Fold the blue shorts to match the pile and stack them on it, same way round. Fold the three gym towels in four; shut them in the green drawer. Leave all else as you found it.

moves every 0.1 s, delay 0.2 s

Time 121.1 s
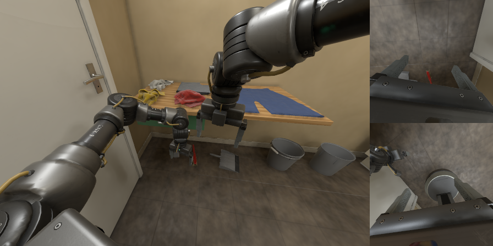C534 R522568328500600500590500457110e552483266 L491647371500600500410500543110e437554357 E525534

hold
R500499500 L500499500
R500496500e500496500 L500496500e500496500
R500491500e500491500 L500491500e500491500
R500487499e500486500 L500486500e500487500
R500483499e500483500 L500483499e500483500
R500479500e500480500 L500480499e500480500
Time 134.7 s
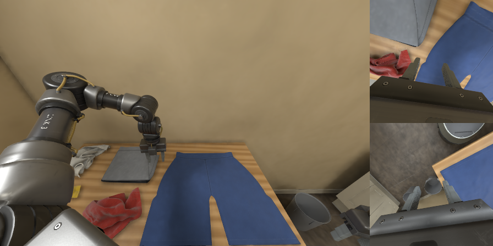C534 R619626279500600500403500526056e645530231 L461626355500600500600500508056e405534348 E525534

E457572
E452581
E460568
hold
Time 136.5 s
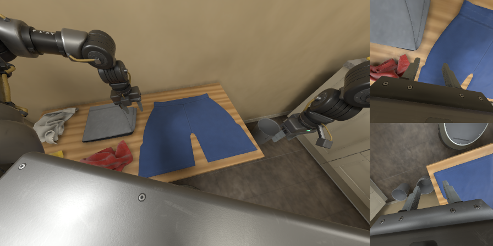C556 R596620311495600501402496479056e640525271 L435621352501600502598499518056e382528330 E512556

R478502501501481504500 L503505510501509499500
R478503500501481504500 L503505510501509500500
R478503500501482504500 L503505510502509499500
R478503500502481503500 L503505509502510499500
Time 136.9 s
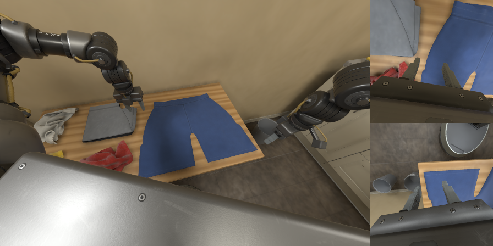C556 R588621311491600501411492456053e638526274 L436623355502600503600497507056e383530331 E512556

R478502500502481503500 L502504509502510499500
R477502500502481503500 L502504510502509499500
R477502500501481504500e491501512 L503505510502509499500
R478503500501482504500e490499512 L503505510502509499500
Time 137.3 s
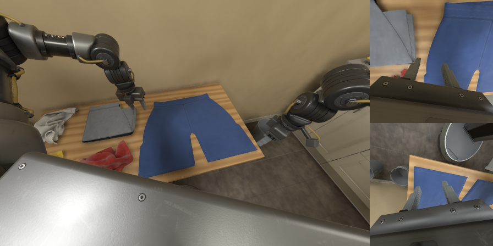C556 R578622311486599501429490431053e634527280 L437625360504600506600496491053e384531332 E512556

R478502500501481504500 L503505510502509499500
R478502500502481503500 L503505509502509499500
R478502500502482503500 L503505509501509499500
R478503499501482504500 L503505509501510500497
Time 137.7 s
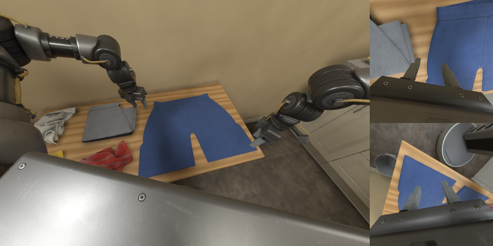C556 R570623311481598498448488416053e631527284 L438627363506600507598495480053e384532332 E512556

R479503500501482504500 L503504510502509500497
R479503500502481504500 L503504510502509499500
R479502499502481503500 L502505509502509499497
R478502499501481503497 L502505509502509499500
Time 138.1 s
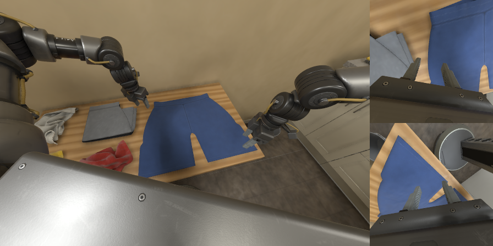C556 R560624311477597494476489404053e625529291 L439629368508599508594495465050e386534334 E512556

R478502500501481503497 L503505510502509499500
R479503500502482504500 L503505510501509499500
R479503499502482504500e484500513 L503505509501509499500e504500502
R479503499501481503500 L503505509502509499500
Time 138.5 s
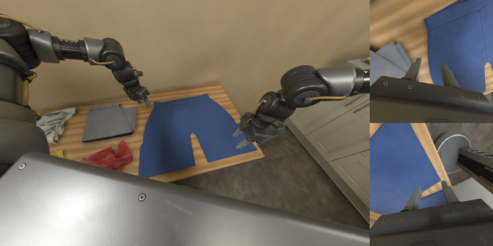C556 R552625311475596490500490401050e621530296 L441631371511599509589495454050e387535335 E512556

R479502499501481503500 L503504509502510499500
R478502500502481503500 L502505509502510499500
R479502500502481504500 L502505509502509499500
R479503499501482504500 L503505509502509499500
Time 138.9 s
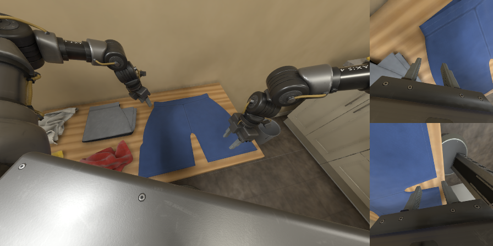C556 R543626311474595485527492404050e614530302 L442633375513599510582495442050e389536336 E512556

R480503499501482503500 L503504509502509500500
R479502499502481503500 L504504509501509499500
R479502500502481503500 L503505509501509499500
R476503498501483504500 L502505510502509499497
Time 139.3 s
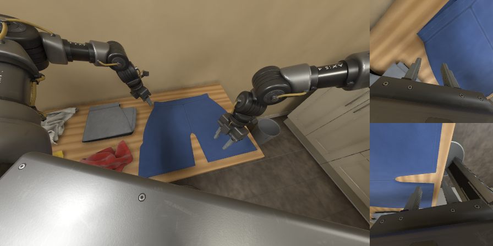C556 R533628311474595480555497416050e603532308 L443635380516598510572495431050e391538337 E512556

R467506494500493504500 L503505510502509499497
R456508489499504505500 L503505509502509499497
R449510486498510505500e473520513 L503505509502509499500
R448510485497512505500e472521512 L503504509502510499500
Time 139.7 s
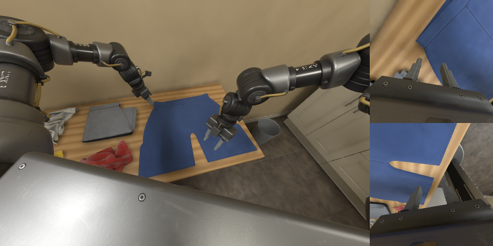C556 R520630308471593477564501423050e594536313 L444638384519598510562496422047e393539338 E512556

R447510485497512505500e469522511 L503504509502510500500
R447510485498512505497 L503505509502509500500
R448510486498511505500 L503505509501509499500e505507503
R449510485498511505500 L503505509501509499500e505510503
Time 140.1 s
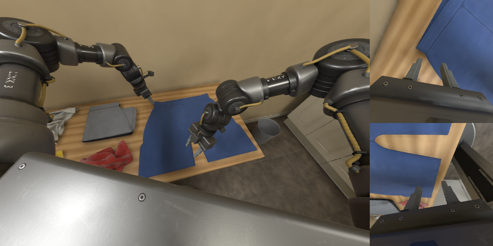C556 R501634303463590478552501415050e585543317 L445639387520597510552498415047e395540339 E512556

R448510486498512505500 L503505510502509499500e505508503
R448510486498512505500 L503505509502509499500e506507503
R448510486498511505500 L503504509502509499500e506504503
R449510485498511505500 L503506508501509499500
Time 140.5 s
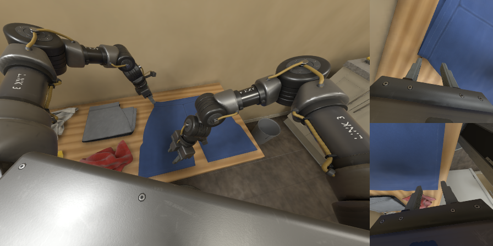C556 R479638297454587483537501407047e570553320 L447642391523597509541499409047e397544341 E512556

R449511486498511505500 L504512507501506500500
R453514488498510505500 L505520504
R462522491 L506522502
R473528494 L505520501
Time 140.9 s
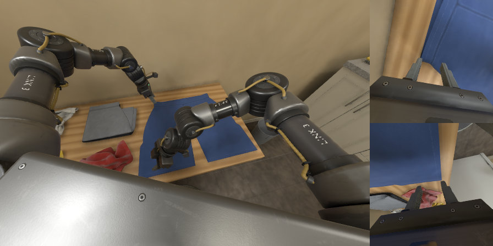C556 R458643292446583488523500403047e554564319 L448645394525597508531500405047e401546342 E512556

R482525496 L504515501
R488518497e491520493 L504510501
R494510498 L502505500
hold
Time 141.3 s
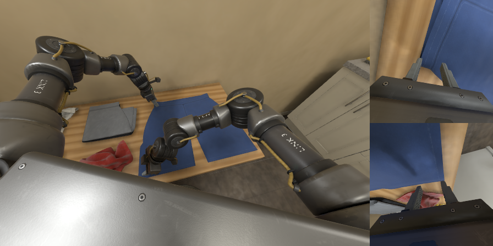C556 R447652289444582489520500402047e543574315 L450653395525597508531500405047e404552343 E512556

hold
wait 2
R498503500500501500500 L502503500
R495507500 L503507499
R493509500e496511495 L504510498
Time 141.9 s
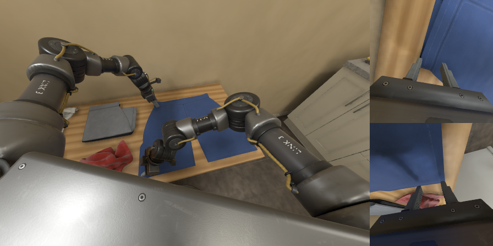C556 R446654289444582489520500402047e542578314 L450654395524597508531500405047e405553344 E512556

R493508501e497514494 L503509498
R496505500e499510496 L503506499
Re500503499
R500500500
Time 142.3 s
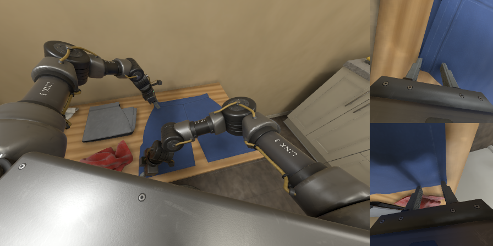C556 R443657289444582489519500402047e540582312 L451657394524597508531500405047e406555344 E512556

R500500500500500500497
hold
hold
hold
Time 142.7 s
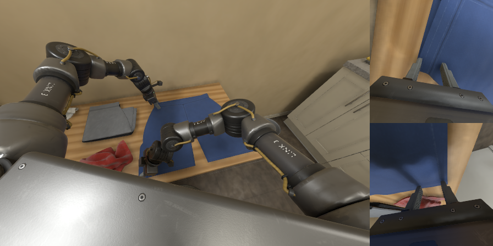C556 R443658289444582489519500402047e540583312 L452658394524597508531500405047e406555344 E512556

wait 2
R500500499 L500500500
R499501499500500500503 L500502500
R499502499 L501503500
R498502500 L501503500
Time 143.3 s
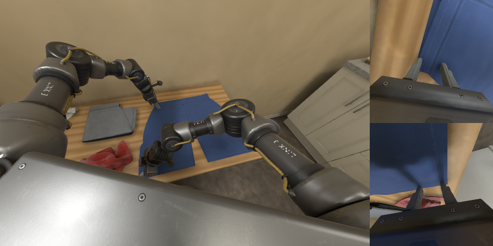C556 R443658289444582489519500402044e540583312 L452658394524597508531500405047e407556344 E512556

R499502500500500500497 L501503500
R499502500 L501503499
R499502500 L501503499
R498502499 L501503500
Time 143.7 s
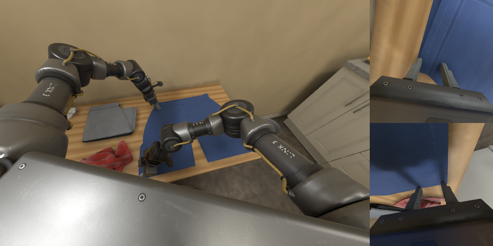C556 R442659289444582489519500402045e539583312 L452659394524597508531500405047e407556344 E512556

L501503500
L501503500
R499502500 L500504500
R499502500500500500503
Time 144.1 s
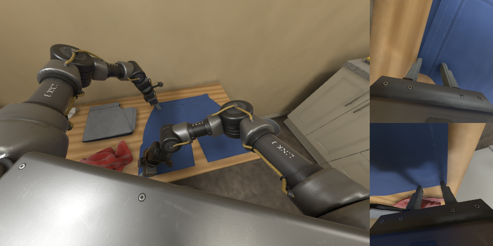C556 R442659289444582489519500402044e539584312 L452660394524597508531500405047e407557344 E512556

L500503500
hold
hold
hold
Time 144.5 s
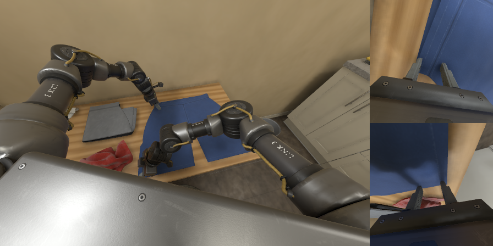C556 R442659289444582489519500402046e538584312 L452660395524597509531501405047e408557345 E512556

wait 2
R500502500500500500490 L500503500499501499490
R500503500500500500490 L500503500499501499490
R500503500499500500496 L500503500500500500490
R500503500
hold
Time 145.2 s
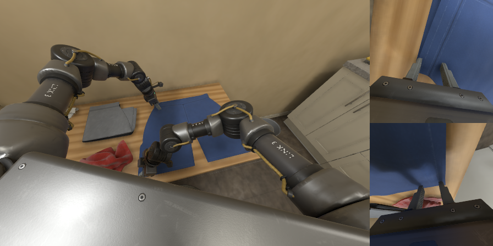C556 R442659289443582489519500402037e539584312 L452660395525597508531500405045e408557345 E512556

hold
R500502500500500500492 L500504500499500500494
R500503500
hold
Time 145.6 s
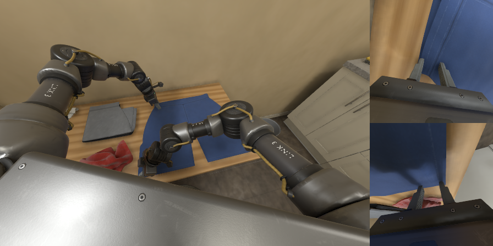C556 R442659289443582489519500402039e539584312 L452660395524597509531501405032e408557345 E512556

R500503500500500499500 L500503499
R500503500500500499493 L500503499499500499493
hold
L499504500
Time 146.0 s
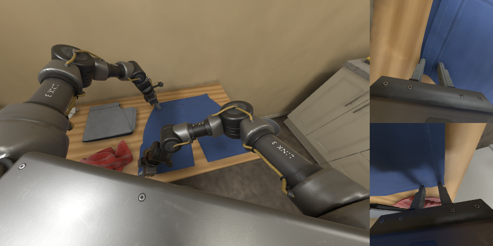C556 R441659289443581489519500402031e539584312 L452660395524597508531501405032e408557345 E512556

hold
R500503500500500500493 L499504500500500500493
hold
hold
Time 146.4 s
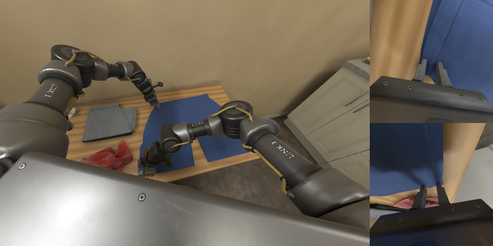C556 R441659289443582489519500402025e538584312 L452660395525596508531500405025e408558345 E512556

hold
R500503501500500499492 L500504499499500500492
hold
R500503500 L499503500
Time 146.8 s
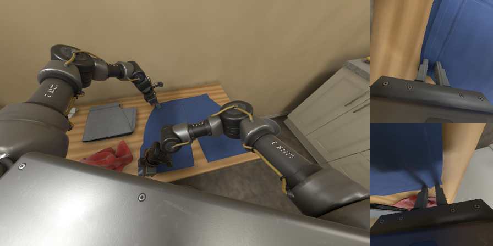C556 R441659289443581489519500402013e539584312 L452660395525596509531500405013e407558345 E512556

hold
R500503500500500500495 L499504500500500500496
hold
hold
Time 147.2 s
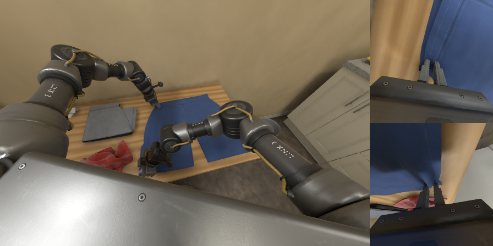C556 R441659289443582489519500402010e538584312 L452660395525596508531500405007e408557345 E512556

R500504500
R500504500500500499495
R500503500
hold
hold
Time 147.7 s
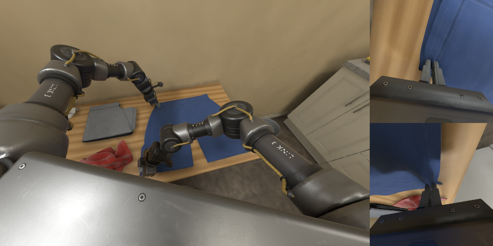C556 R441659289443581490519500402004e538584312 L452660395525596508531500405007e407558345 E512556

L499503500
hold
L499504500
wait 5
R500504499
hold
hold
R500503500
hold
hold
L499503500
hold
L499504500
hold
hold
hold
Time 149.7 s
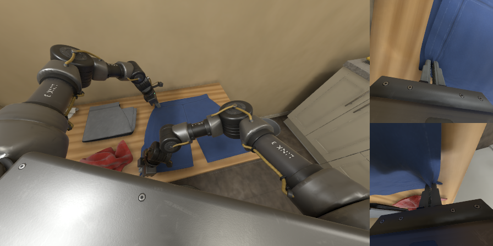C556 R441659289443582490519500402004e538584312 L452660395525596508531500405007e407557345 E512556

hold
R500504499
hold
hold
R500503500
hold
hold
hold
hold
hold
hold
hold
hold
R500504499
hold
hold
R500503500
hold
hold
hold
hold
hold
hold
R500504499
hold
hold
R500503500
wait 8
R501503500 L500503500
R504498500 L501500501
R509492502499499500500 L504497501
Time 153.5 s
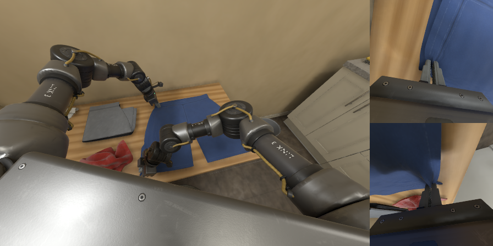C556 R441659289443582490519500402004e538584312 L452660395525596508531500405007e407558345 E512556

R515484503 L508491502500499500495
R521477505 L512486503501498499500
R525471505 L515482503501498498500
R528468506 L515480504501498498500
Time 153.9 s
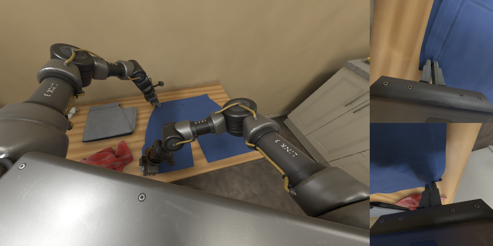C556 R446655290443582489519500402004e545580314 L455658395525596508532500405003e409555344 E512556

R528467507 L516479504502498498500
R529468507 L516480504502498498500
R529469507 L516481504501497498500
R529469507499499501500 L516481504501497498500
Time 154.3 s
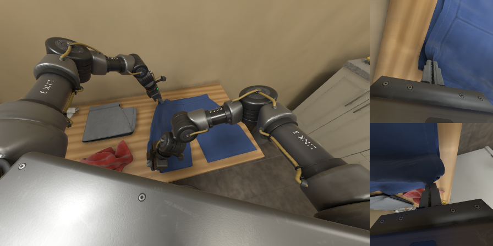C556 R456643292443582489519500402003e553572318 L460651396527596511534501406003e409552345 E512556

R529470507 L517482503501497498500
R529472507 L516482504502498498500
R529473507 L516483504502498497500
R529474506 L515484504501497497500
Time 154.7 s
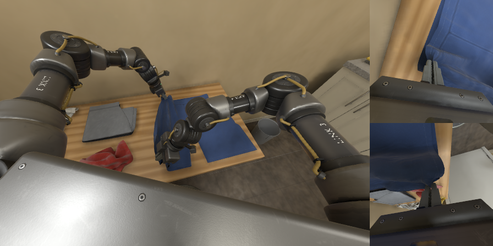C556 R468631295443581488520499402003e566562319 L467643397530595513538501408003e410549345 E512556

R529474506500500501500 L516484503501497498500
R529475507 L516484504502498498500
R530477507 L517485504502498498500
R529477507e533478491 L516486504501497498500
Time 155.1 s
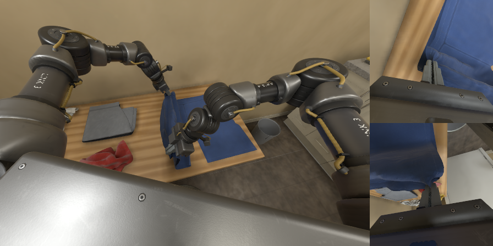C556 R481618298442580488520500402003e584551317 L474635399532593517542502409003e413545346 E512556

R529478507e534479489 L515487503501497498500
R529480507499499500500e532483487 L515487503502497497500
R529482506499499501500e533488485 L516489503502498497500
R529482507e532488484 L516488505501498498500
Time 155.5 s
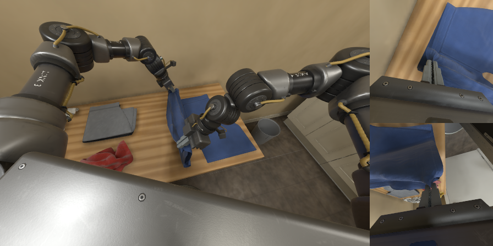C556 R492610301442580488520500402003e593545314 L480631401534592519545502411003e415544346 E512556

R529485507e529487483 L516490504501497498500
R528488506e526491484 L515491503502497498500
R517493503e517496490 L509495502
Re506497496
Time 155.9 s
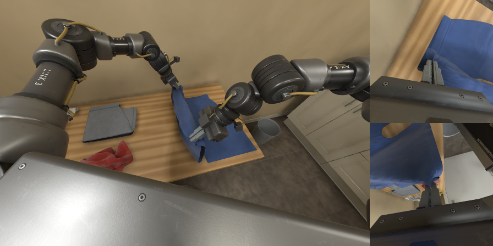C556 R504603304441580487521499402003e607539308 L486626402537590522548502412003e418542346 E512556

R499500500
hold
hold
hold
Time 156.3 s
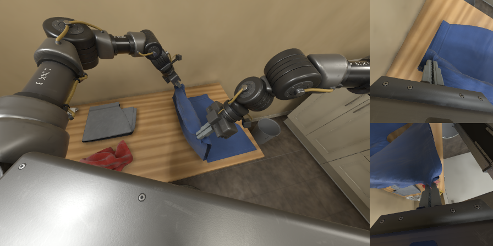C556 R508600305441580487521499402004e611537305 L489624403537590524549503413003e419542346 E512556

hold
hold
R500500500
hold
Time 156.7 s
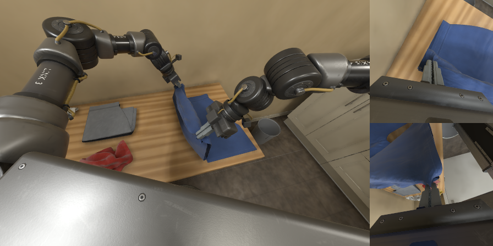C556 R508601305441580487521499402003e611537305 L489624403537590524549503413003e419542347 E512556

hold
hold
hold
hold
hold
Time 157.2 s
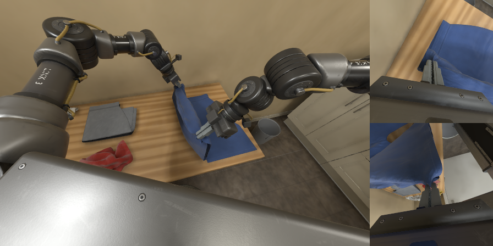C556 R508601305441580487521499402003e611537305 L489624403537590524549503413003e419542347 E512556

hold
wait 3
R512494502 L506496501500499499500
R524491505501500501500 L513493502501497497500
R530494506 L517494503
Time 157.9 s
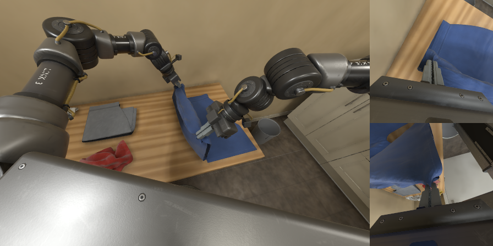C556 R510600305441580487521499402004e613537304 L490624403538590524549502413003e420542346 E512556

R531502506500499501500 L517499503502497498500
R529507507 L516503504502497498500
R528511507 L515506504502497497500
R528513507 L515507505501498497500
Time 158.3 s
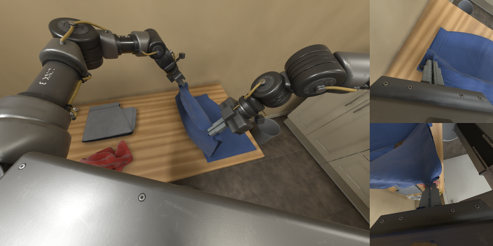C556 R522600308440579487521500402003e622538296 L496623404540588527553502415003e423543347 E512556

R530514506500500500500 L515508503501498498500
R530516507500500501500 L517508503502497498500
R530518506 L517509503502497498500
R529519507 L516511504502497498500
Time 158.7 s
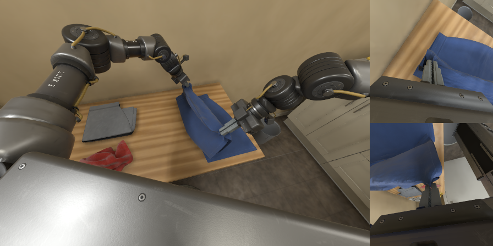C556 R533605310440579487521500402003e629541291 L502626405541586529555502417003e427546348 E512556

R528520507e512505487 L515511504502497497500
R529521507 L515512504
R529522507500500500500 L515512504501498498500
R530524506 L515514503501497498500
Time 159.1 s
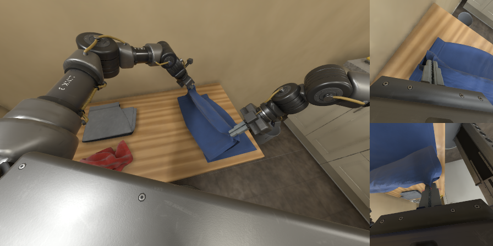C556 R545613313439578487522500402003e635546284 L508631407543584533559502419003e431551348 E512556

R530524506 L516514503502497497500
R529525507500500500500 L515514504502497497500
R528526507 L515515504502497498500
R529527507500500500500 L515516504502497498500
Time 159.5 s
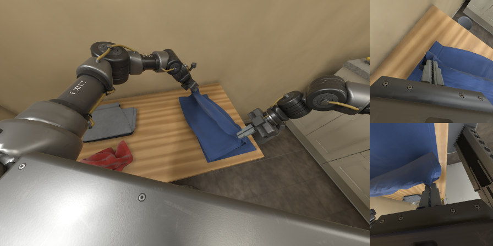C556 R558625316439578486522500402004e639551279 L516638409545582536562501421003e439558348 E512556

R529528506 L516516503502498498500
R529529506500500501500 L516516503501498498500
R529530506 L516516504501497498500
R529531507 L515518504502497498500
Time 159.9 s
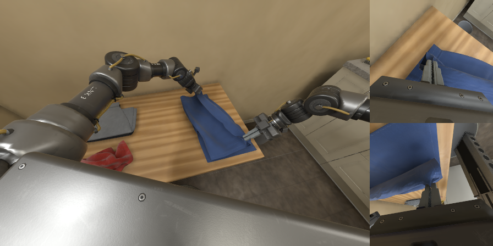C556 R570636319438577486522500402004e640556277 L522644410546580539564501423003e446565346 E512556

R529531507 L514518504502497498500
R526528506500499500500 L513517503502498498500
R522525505 L512514503502498498500
R517520504 L509510503
